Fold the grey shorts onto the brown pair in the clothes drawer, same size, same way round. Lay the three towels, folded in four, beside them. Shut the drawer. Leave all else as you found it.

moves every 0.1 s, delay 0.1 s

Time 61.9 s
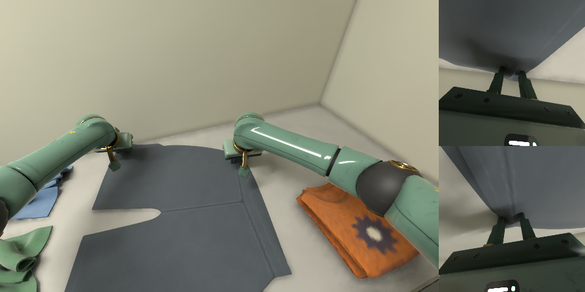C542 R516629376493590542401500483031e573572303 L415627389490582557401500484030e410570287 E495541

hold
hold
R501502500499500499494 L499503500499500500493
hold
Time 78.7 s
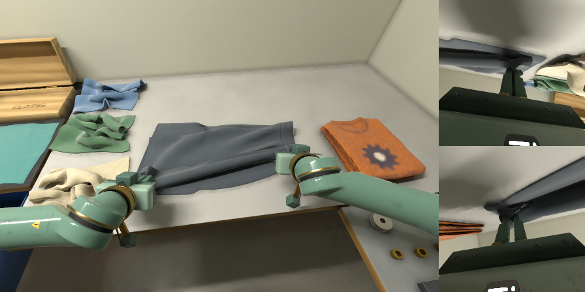C549 R550620345504565576400499506010e612578268 L455618324506564577400501507003e381574268 E506549

hold
hold
R502493508 L499487511
R502487515e498491510 L500475522
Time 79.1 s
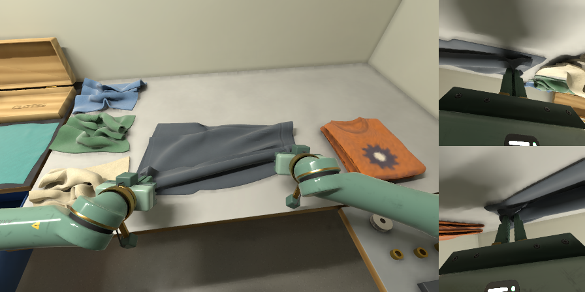C549 R551619346504564576400500506010e611578269 L455616325506564577400501507003e381574269 E506549

R503485518 L500471528
R503485518 L501471529
R502485519 L501472530
R502486519 L501473532
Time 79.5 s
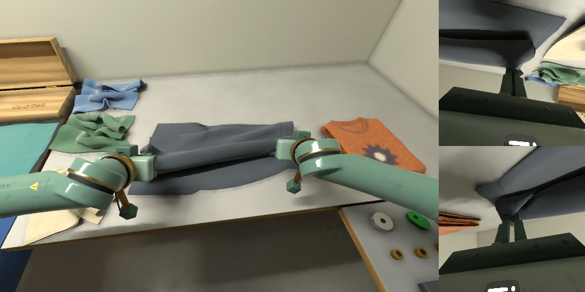C549 R551613353505565576400500506010e610574273 L455604337505564576400500507003e383569275 E506549

R502488520 L502475533e508488518
R502488520 L502477533e509488518
R502488520 L502478535
R502490520 L502480536
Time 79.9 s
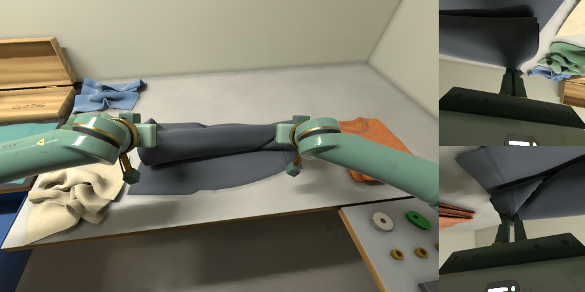C549 R552608362505565576400500506010e608571277 L456595352505564576400500507003e386565283 E506549

R501491521 L502482537
R501492521e492491510 L503484537
R502493521 L503486538
R502494521 L503487538
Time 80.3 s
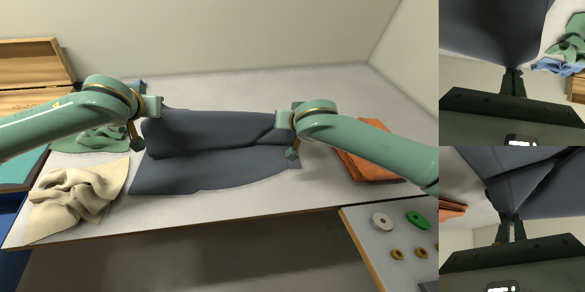C549 R552606372505565576400500507010e604568281 L457589370505565576400500507003e392563289 E506549

R501495522 L503489539
R501496520 L502491536
R501497512 L501493522
L501495508
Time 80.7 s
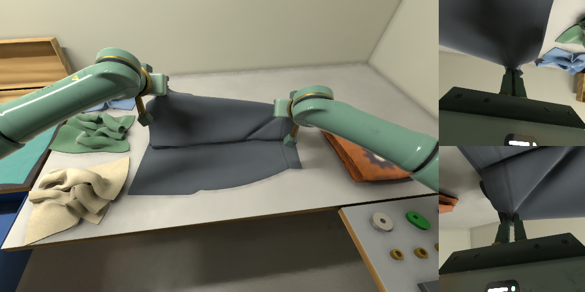C549 R553605379505565576400500506010e600567284 L457586381505565576400500507003e399562295 E506549

R500498499
hold
hold
hold
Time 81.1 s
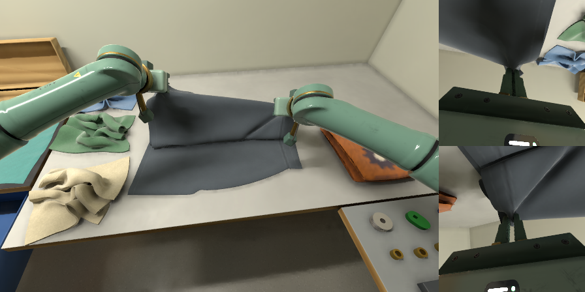C549 R553604379505564576400500506010e600567284 L458586382505564576400500507003e399562295 E506549

hold
hold
hold
hold
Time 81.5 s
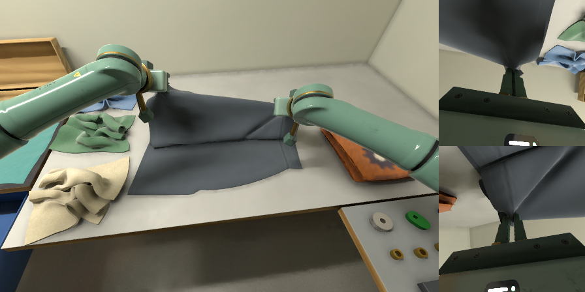C549 R553604379505564576400500506010e600567284 L458586382505564576400500507003e399562295 E506549

hold
hold
hold
R500495508 L501493511
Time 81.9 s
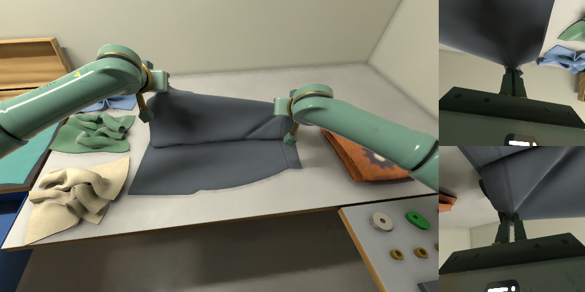C549 R553604379505564576400500506010e600567284 L458586382505564576400500507003e399562295 E506549

R500491517 L502487523
R500489520 L502485528
R501488520 L502485527e516488513
R500488519 L502484526
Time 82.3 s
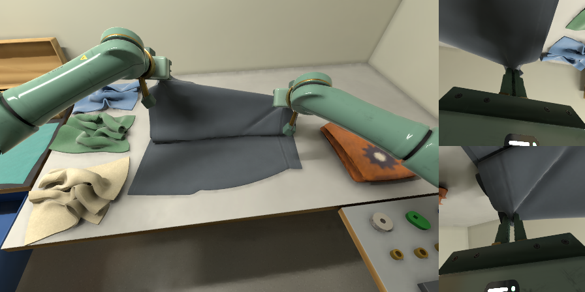C549 R553601387505565576400500507010e595564288 L458580393505565576400500507003e406558300 E506549

R500488519 L503484527
R500489519 L503484527
R500490518e487489509 L502485525
R500493510 L501490515
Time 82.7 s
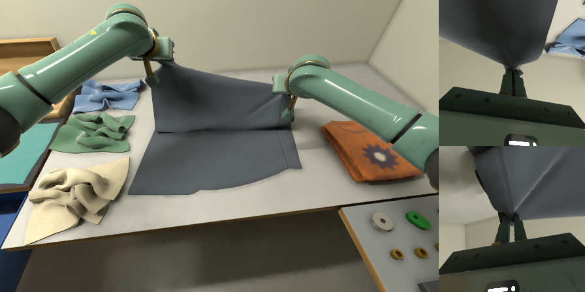C549 R553596396505564576400500507010e589560292 L460574405505565576400500507003e415553305 E506549

hold
hold
R500499499
hold
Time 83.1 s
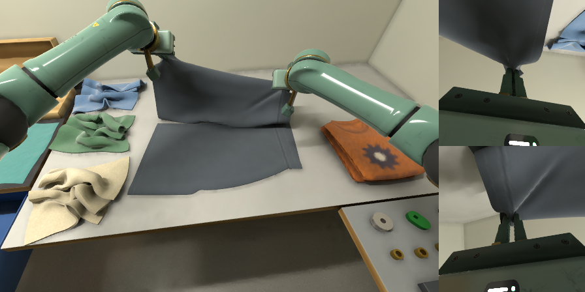C549 R553595396505564576400500507010e588559293 L460573406505564577400500507003e416553306 E506549

hold
hold
hold
hold
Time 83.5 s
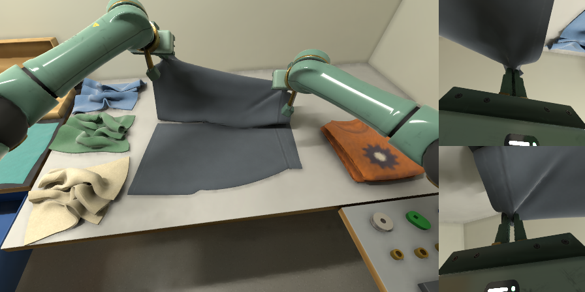C549 R553596396505564576400500507010e588559293 L460573406505564576400500507003e416553306 E506549

hold
hold
hold
hold
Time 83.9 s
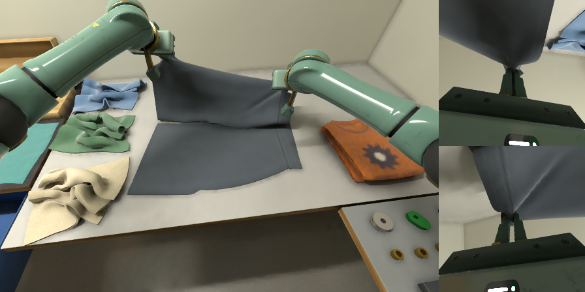C549 R553596396505564576400500507010e588559293 L460573406505564576400500507003e416553306 E506549

hold
hold
hold
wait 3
R501499507 L501499507
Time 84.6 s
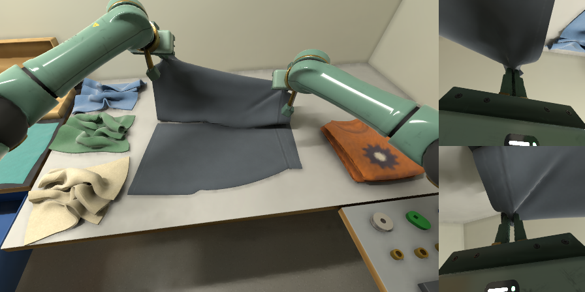C549 R553596396505564576400500507010e588559293 L460573406505564576400500507003e416553306 E506549

R501500514 L501500514
R501500517 L501501517
R501500517 L501501517
R501500516 L501500516
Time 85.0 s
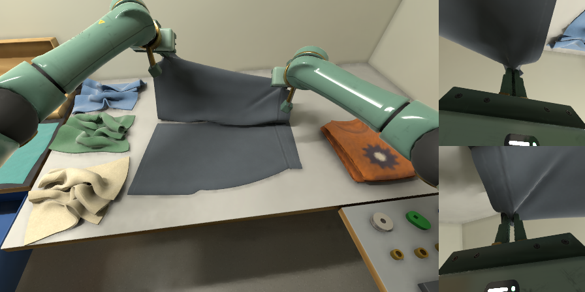C549 R553596402505565576400500506010e581557296 L460574412505565576400500507003e423551308 E506549

R501500515 L501500515
R501499510 L501500509
hold
hold
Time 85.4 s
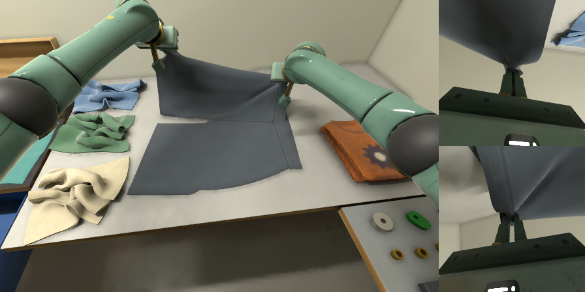C549 R553596408505565576400500507010e574556297 L460574417505564576400500507003e428550310 E506549

hold
hold
R499501489 L499501487
R499502479 L498502474
